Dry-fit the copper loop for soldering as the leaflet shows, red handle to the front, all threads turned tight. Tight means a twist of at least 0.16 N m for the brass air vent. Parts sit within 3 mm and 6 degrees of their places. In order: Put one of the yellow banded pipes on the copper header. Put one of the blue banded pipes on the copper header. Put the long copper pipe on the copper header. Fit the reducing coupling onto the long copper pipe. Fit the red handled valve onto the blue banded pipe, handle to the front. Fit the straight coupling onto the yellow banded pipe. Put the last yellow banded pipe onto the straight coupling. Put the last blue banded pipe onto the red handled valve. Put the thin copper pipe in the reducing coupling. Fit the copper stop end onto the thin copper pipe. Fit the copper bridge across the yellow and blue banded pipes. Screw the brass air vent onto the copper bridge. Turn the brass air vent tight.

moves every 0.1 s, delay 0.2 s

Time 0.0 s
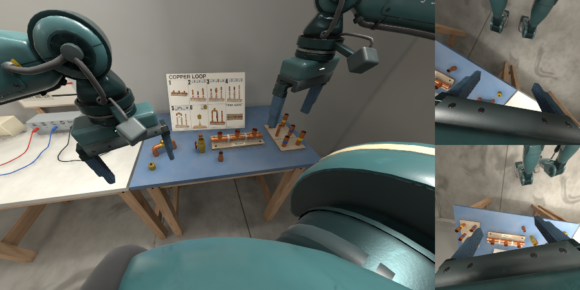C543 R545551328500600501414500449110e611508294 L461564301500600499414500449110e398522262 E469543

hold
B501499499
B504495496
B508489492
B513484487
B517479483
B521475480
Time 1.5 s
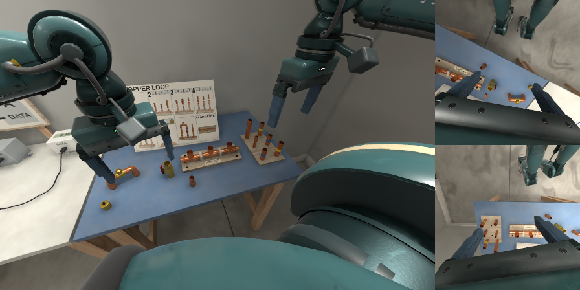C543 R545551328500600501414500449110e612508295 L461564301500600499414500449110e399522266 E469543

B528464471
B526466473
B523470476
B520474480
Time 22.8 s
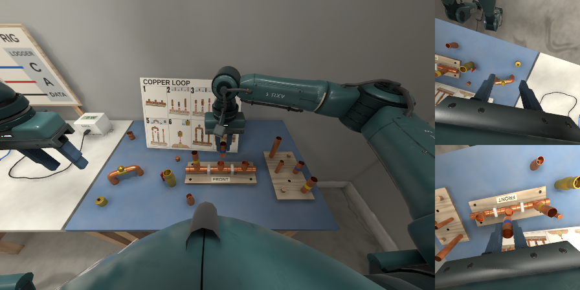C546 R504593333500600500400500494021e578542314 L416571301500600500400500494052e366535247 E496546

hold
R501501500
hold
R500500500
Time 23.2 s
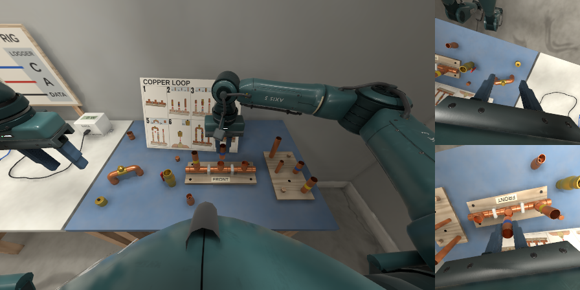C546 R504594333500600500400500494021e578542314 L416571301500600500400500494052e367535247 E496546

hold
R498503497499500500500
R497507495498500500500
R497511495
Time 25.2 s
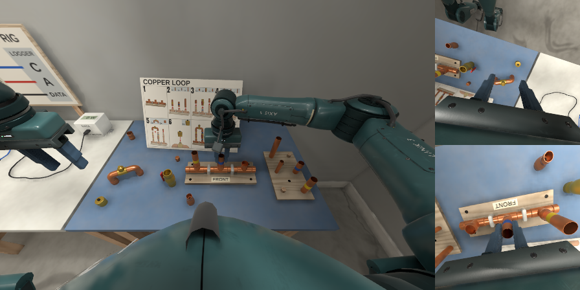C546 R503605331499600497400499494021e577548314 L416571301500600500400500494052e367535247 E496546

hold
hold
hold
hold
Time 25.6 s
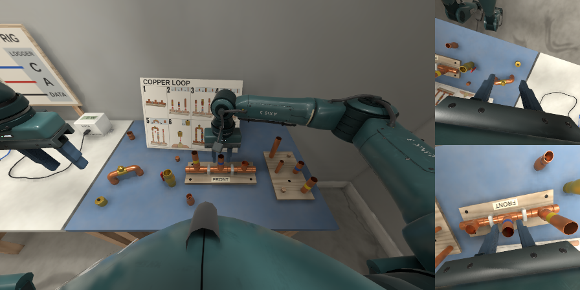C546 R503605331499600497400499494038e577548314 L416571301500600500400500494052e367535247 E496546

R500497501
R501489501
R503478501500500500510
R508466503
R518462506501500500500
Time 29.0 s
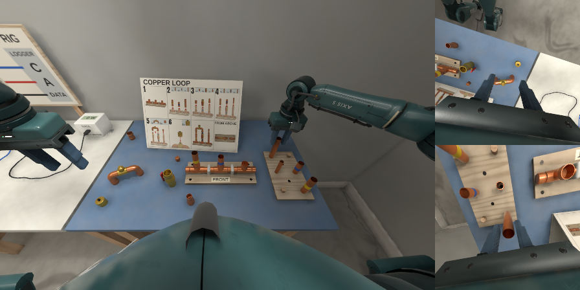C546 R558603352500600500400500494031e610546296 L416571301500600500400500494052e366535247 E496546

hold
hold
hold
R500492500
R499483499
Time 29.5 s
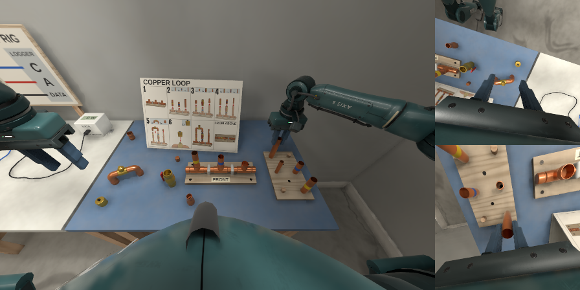C546 R558603352500600500400500494021e610546296 L416571301500600500400500494052e367535247 E496546

R494471497
R487465494
R475463487
R465466481
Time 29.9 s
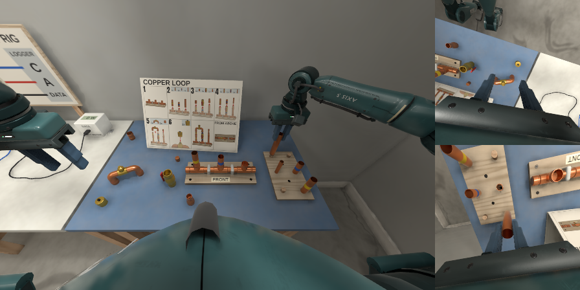C546 R556593350500600500400500494021e610542296 L416571301500600500400500494052e366535247 E496546

R459470478
R456474477
R455479477
R458485478499499500500e477488515
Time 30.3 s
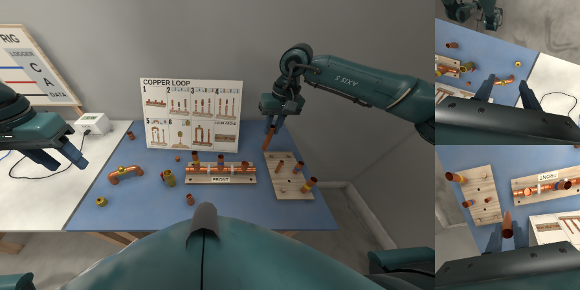C546 R540580342500600500400500494021e604537301 L416571301500600500400500494052e367535247 E496546

R470499484
R483510491
R493514496
R498510499
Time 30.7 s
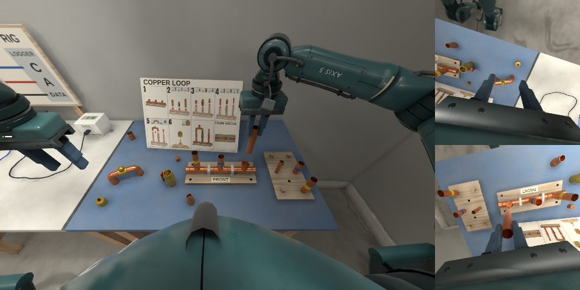C546 R527579335501600500400501493021e597535306 L416571301500600500400500494052e367535247 E496546

R500506500
R500505500
hold
R500501500
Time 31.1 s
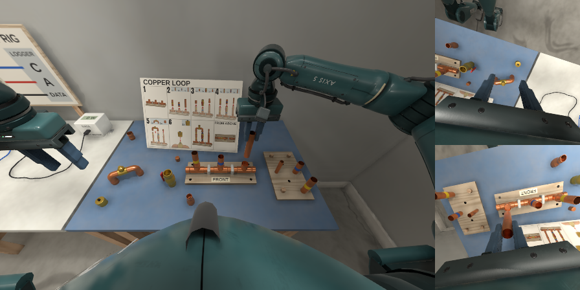C546 R527582334500600500400500493021e597537306 L416571301500600500400500494052e367535247 E496546

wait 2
R500503497
R499507493499501500500
R499511493
R499512496499500500500
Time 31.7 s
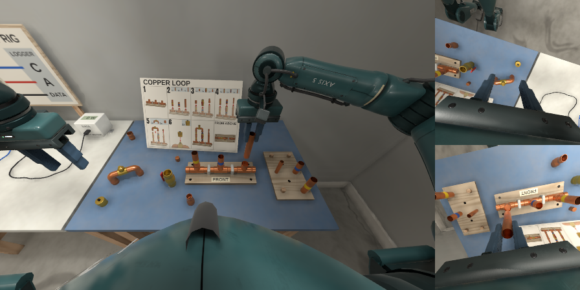C546 R526583333500600500400500493021e597538306 L416571301500600500400500494052e367535247 E496546

R500512498
R500512499
R500512500
R500512500
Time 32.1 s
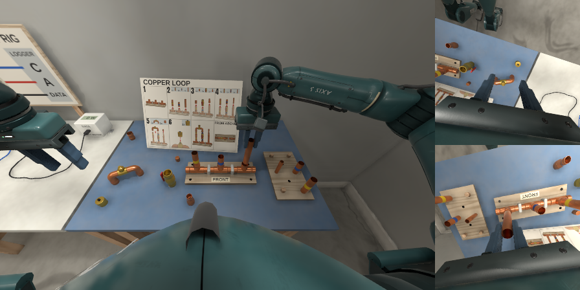C546 R526589332500600498400500494021e597540306 L416571301500600500400500494052e367535247 E496546

R501511500
R501508501
R501504501
hold
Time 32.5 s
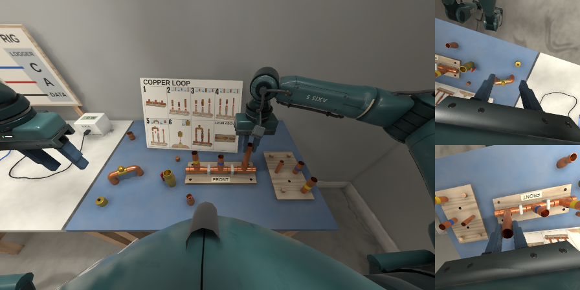C546 R526593332499600498400499494021e598542305 L416571301500600500400500494052e367535247 E496546

hold
R501501500500500500517
hold
hold
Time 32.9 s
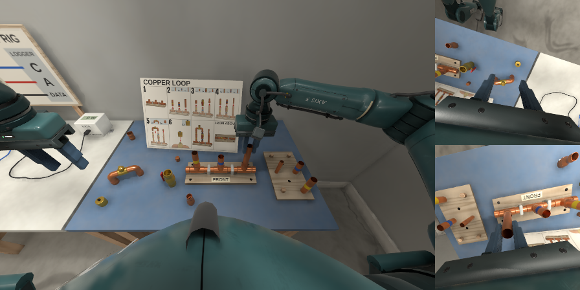C546 R526593332499600498400499494022e598543305 L416571301500600500400500494052e367535247 E496546

hold
hold
hold
R500494500
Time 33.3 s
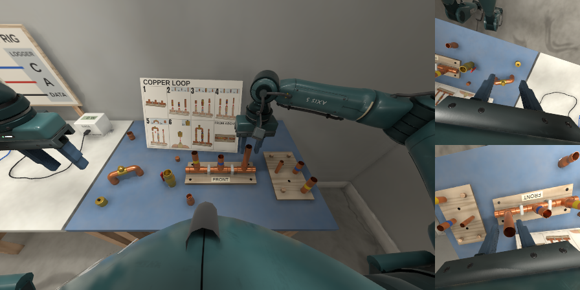C546 R526594332499600498400499494038e598543305 L416571301500600500400500494052e367535247 E496546

R499484500
R495474498500500500507
R487467493
R475473485
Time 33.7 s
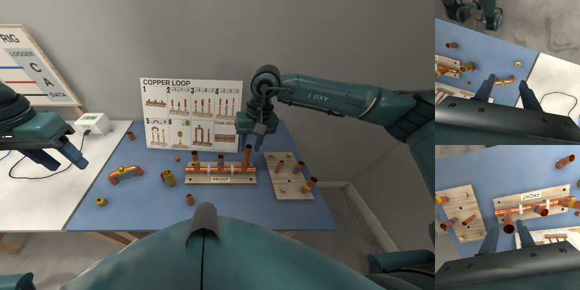C546 R525588332499600498400499494044e597540306 L416571301500600500400500494052e366535247 E496546

R462490478
R454506474500500499500
R452514472
R453516472
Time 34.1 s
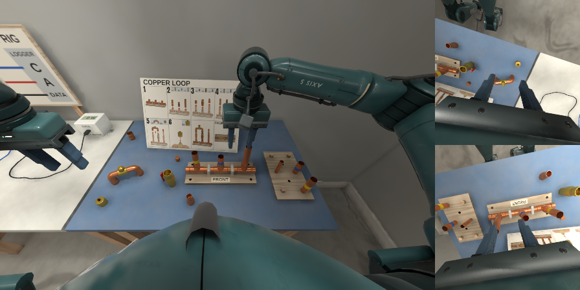C546 R511582323500600498400500494045e586537311 L416571301500600500400500494052e366535247 E496546

R453517472
R453519472501500500500
R454522473
R460527477
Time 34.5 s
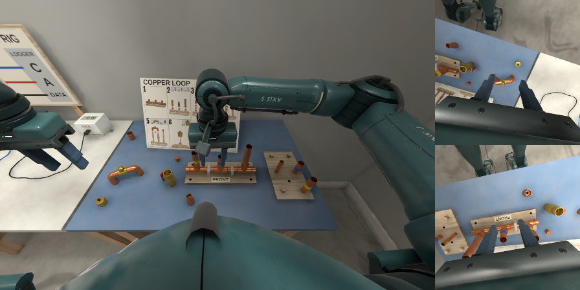C546 R492590312500600499400500494045e568540316 L416571301500600500400500494052e366535247 E496546

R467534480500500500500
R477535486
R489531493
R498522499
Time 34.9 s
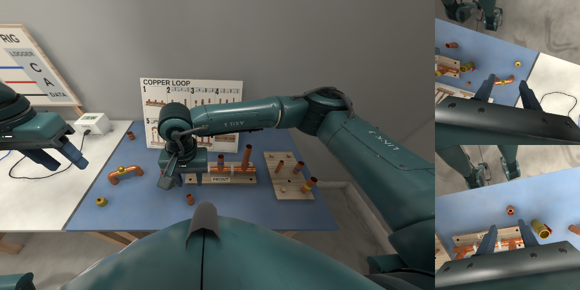C546 R478603303500600500400500494045e553547317 L416571301500600500400500494052e367535247 E496546

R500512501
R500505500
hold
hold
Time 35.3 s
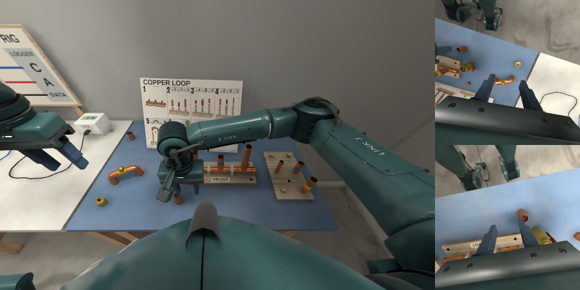C546 R477609303500600500400500493045e552550316 L416571301500600500400500494052e367535247 E496546

hold
R492495501497511500500
R484489501494522500500
R477487500492531501500
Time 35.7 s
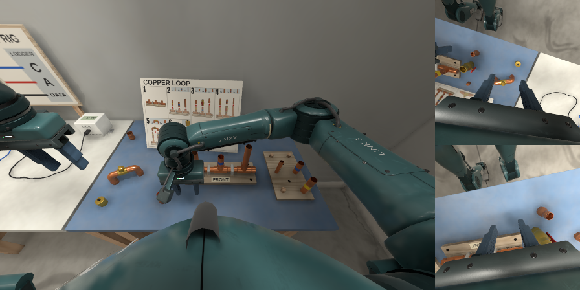C546 R476608303500600499400500499045e551550316 L416571301500600500400500494052e366535247 E496546

R476490500491534501500
R482501500493526501500
R489512500496514501500
R496514500
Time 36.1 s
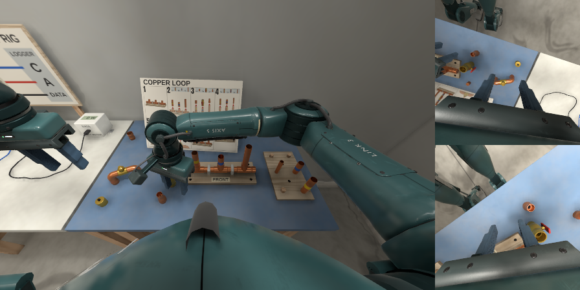C546 R467605303495599489409500541045e546552315 L416571301500600500400500494052e367535247 E496546

R499508500500501500500
hold
R500501500
hold
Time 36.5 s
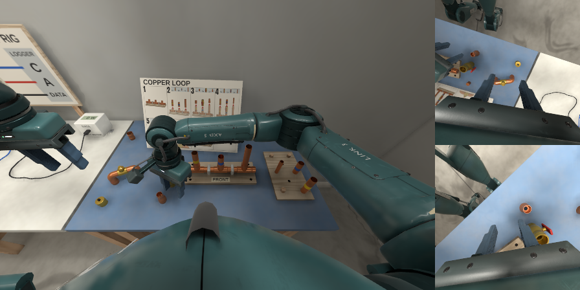C546 R466609303494599488410500544045e545554315 L416571301500600500400500494052e367535247 E496546

hold
R491495501493505505500
R480489502486510509500
R471486503479516514500
R467488503476518516500
R476500503482514512500
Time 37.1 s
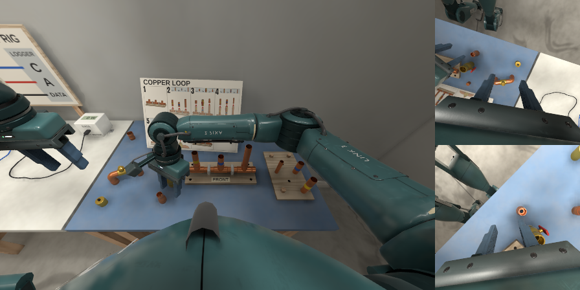C546 R460606303484596476415499553045e546558314 L416571301500600500400500494052e366535247 E496546

R487512502491507506500
R495514500
R499508500
hold
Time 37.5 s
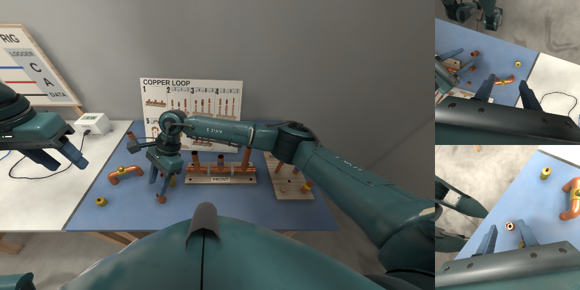C546 R452607304466585460425501566045e546566312 L416571301500600500400500494052e367535247 E496546

hold
R500500500500500501500
hold
hold
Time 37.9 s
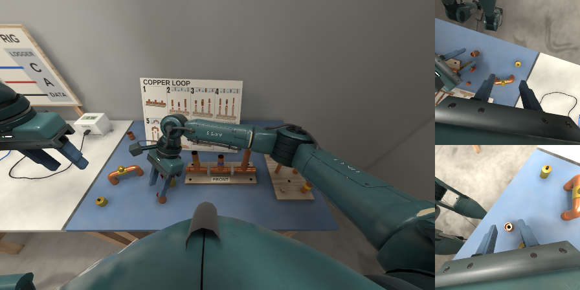C546 R452608304465585460425500566045e546566312 L416571301500600500400500494052e367535247 E496546

R500506498500500500495
R499512497500500499492
R499518497
R499520499500500500492
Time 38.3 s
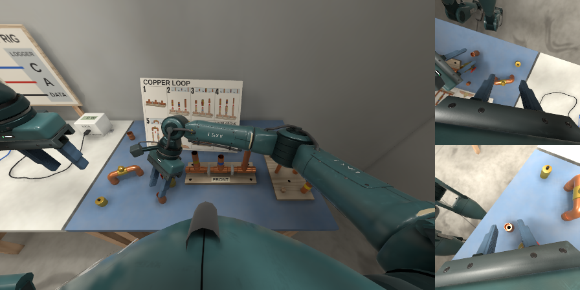C546 R452611303465585460425500566037e546567311 L416571301500600500400500494052e366535247 E496546

R500517499
R500512499
R500506500
hold
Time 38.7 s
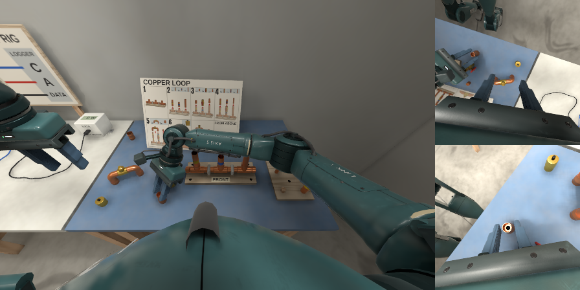C546 R451617303465585460425500566029e545570310 L416571301500600500400500494052e366535247 E496546

hold
R500500500500500500471
hold
hold
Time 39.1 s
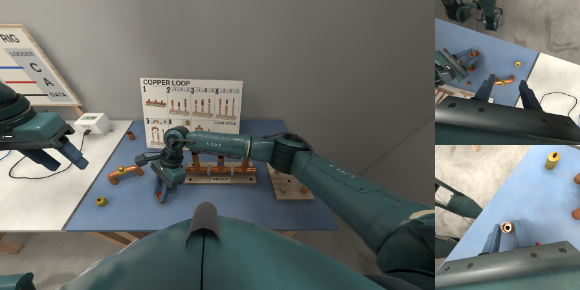C546 R451618303465585460425500566027e545571310 L416571301500600500400500494052e367535247 E496546

hold
hold
hold
R502489500
R505478502
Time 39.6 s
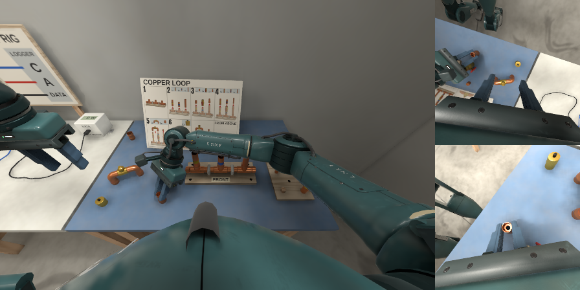C546 R451618303465585460425500566019e545571310 L416571301500600500400500494052e367535247 E496546

R515467506
R526463509500500500500
R536462513
R542464515
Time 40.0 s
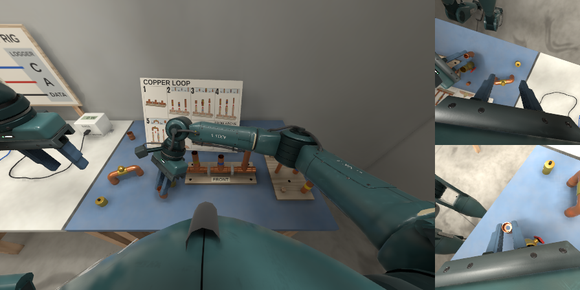C546 R457606305465585461425500566019e552565312 L416571301500600500400500494052e367535247 E496546

R544466516
R544467516500499500500
R545468516
R545469515
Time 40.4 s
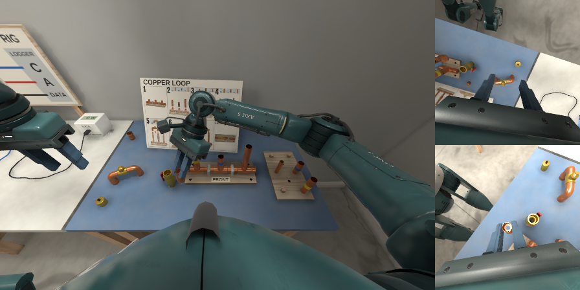C546 R477590312465585461425500566019e567559314 L416571301500600500400500494052e367535247 E496546

R545468516
R545468516500500501500
R546468516
R546469516500499500500
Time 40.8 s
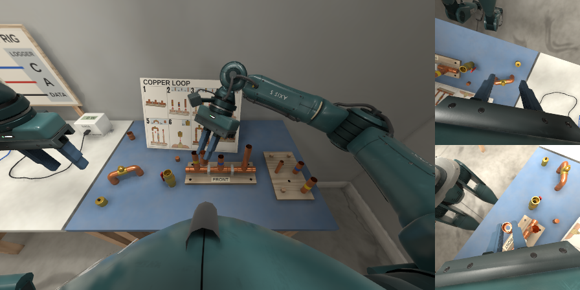C546 R494579318465585461425500566019e582553312 L416571301500600500400500494052e367535247 E496546

R545472516
R542478515
R532493511500500500500
R519507506
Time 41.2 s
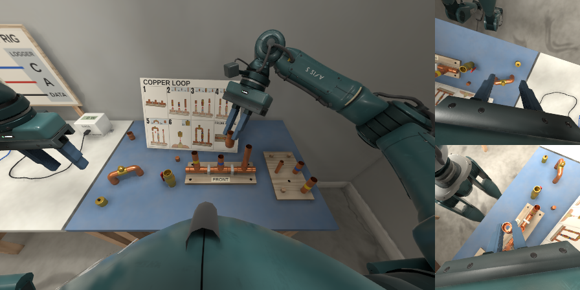C546 R514566325465585461425500566019e592547308 L416571301500600500400500494052e366535247 E496546

R508513503
R502510501
R500507500e502500499
R500505500
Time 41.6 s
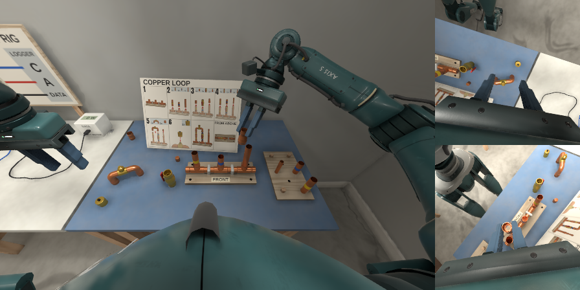C546 R517570326465585460425500566019e596549306 L416571301500600500400500494052e367535247 E496546

hold
hold
hold
R508503505499500500500
R517506510499500501500
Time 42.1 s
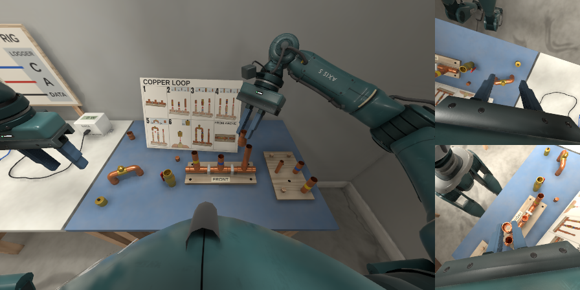C546 R517571326465585460425500566019e596549306 L416571301500600500400500494052e367535247 E496546

R519511511498500502500
R515514509
R509515505
R503513502
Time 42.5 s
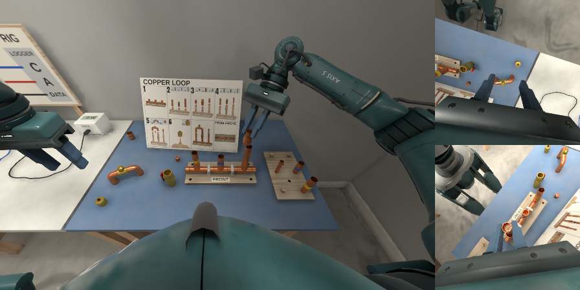C546 R523575330463583458425500566019e599551304 L416571301500600500400500494052e366535247 E496546

R500513500
R499512500
R500510500
R500508500
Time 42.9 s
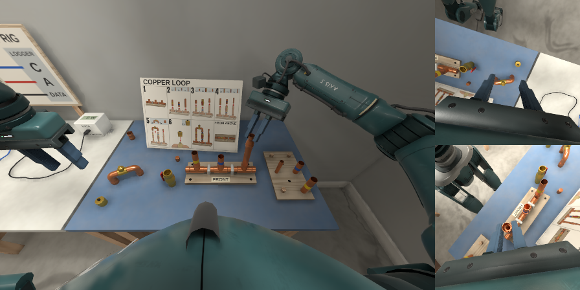C546 R525580331464583458425500566019e599553303 L416571301500600500400500494052e367535247 E496546

R500505500
hold
hold
R500501501500501500516 L507503503500498500504
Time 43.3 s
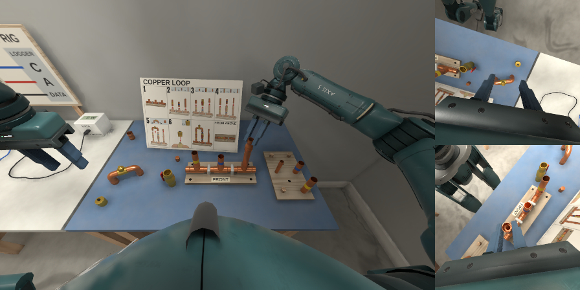C546 R525583331464583458425500566019e599554303 L416571301500600500400500494052e367535247 E496546

R500500501 L515507507500496500500
R500492500 L525512512500494500500
R502482499500499500519 L532515516500491500500
R511476496503495499500 L537518518500487500500
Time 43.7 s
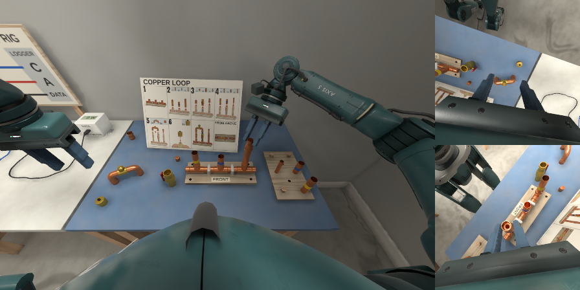C546 R525583331463583458425500566034e599553303 L420573302500600500401500490056e368535253 E496546

R522477491507491498500e513483494 L540519520500485499500
R535488485511487497500e527479483 L541519520500484499500
R544503482513484496500e532485476 L541519520501484500500
R549513481514481495500e534494470 L541521520501484500500
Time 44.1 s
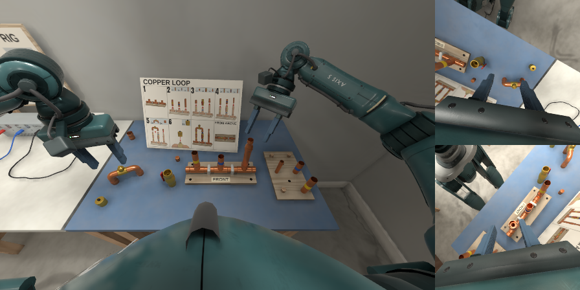C546 R531574328469587461420497560048e605547300 L435580310500600499404500472056e375536271 E496546

R548517481515479494500 L539522519501485499500e527504535
R548518481516479494500 L533526516500487499500
R548517482516479494500 L526529512500490499500
R547518483515480494500 L515527507500494500500
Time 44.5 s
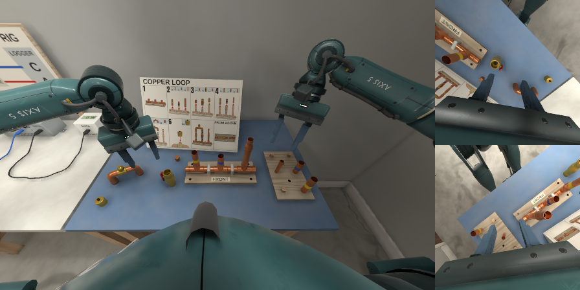C546 R551579321485595474406494534048e619545286 L452589318500600500413500451056e386538286 E496546

R546520483515480494500 L505522503
R540524485513483495500 L500513501
R532527488510487496500 L499507500
R519526494506492497500
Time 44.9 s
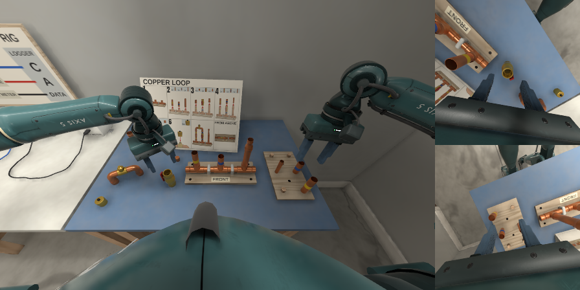C546 R570587314497600493400497504048e630543266 L457600320500600499417499444056e389542289 E496546

R508522498
R501515500501499500500 L500500500
R500508500
R500503500500500500500
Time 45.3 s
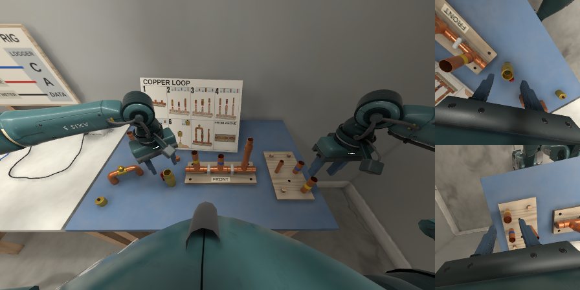C546 R577597311500600500400500494048e632543259 L457601320500600499417499445056e389543289 E496546

hold
hold
hold
L501507499500500500495
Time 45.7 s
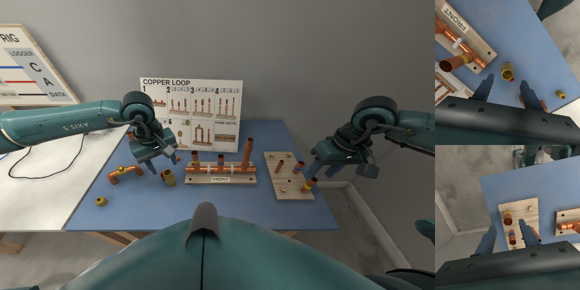C546 R577598311500600500400500494048e632543259 L457601320500600499417499445056e389543289 E496546

L501514499500500500492
L501521499
L500523500501500500492
L500520500
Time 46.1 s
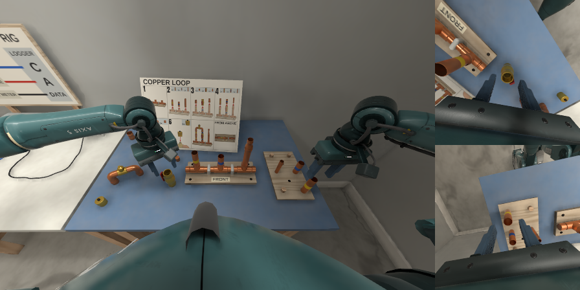C546 R577598311500600500400500494048e632543259 L458606320500600499417499445048e390545289 E496546

L500514500
L500507500
hold
hold
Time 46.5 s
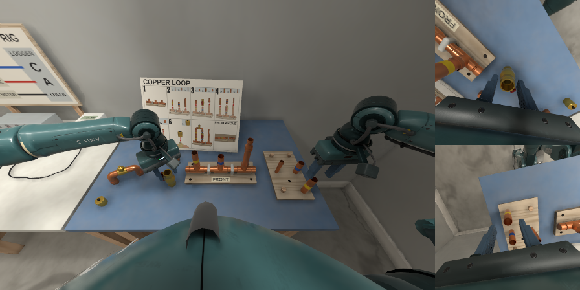C546 R577598311500600500400500494048e632543259 L458612320500600500417500445040e390548289 E496546

L500500500500500500460
hold
hold
hold
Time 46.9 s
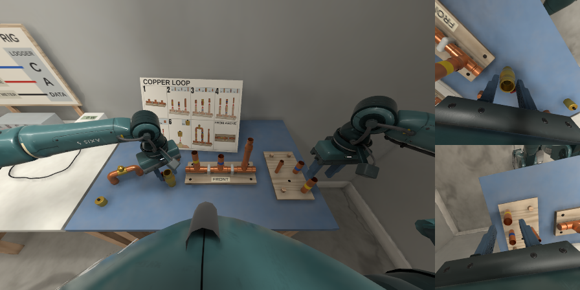C546 R577598311500600500400500494048e632543259 L458613320500600500417500445030e390548289 E496546

hold
hold
L500491500500497500500
L500480500500493500500
L502467501500484499500
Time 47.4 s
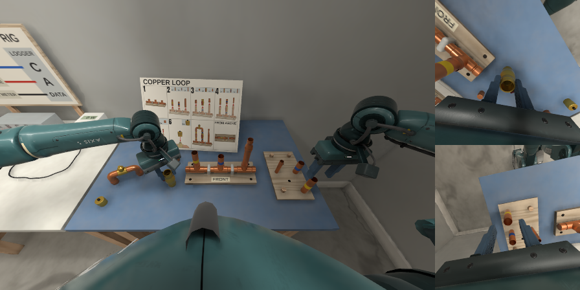C546 R577598311500600500400500494048e632543259 L458612320500600500417500444030e390548289 E496546

L505458501500475499500
L510453502500468500500
Re500500500 L514453502500464500500e512476511
L518459503500463500500
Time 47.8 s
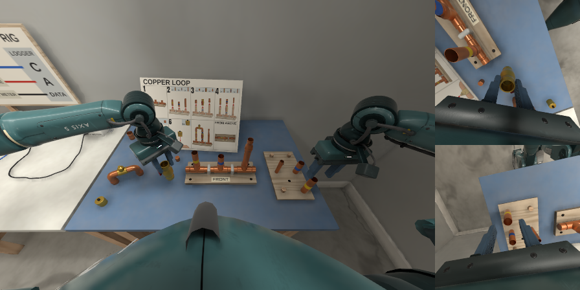C546 R577598311500600500400500494048e632543259 L460595320500600500440500420029e391542290 E496546

L521463504500463500500
L526468506500463500500
L530472507500463500500
L534477507500462500500
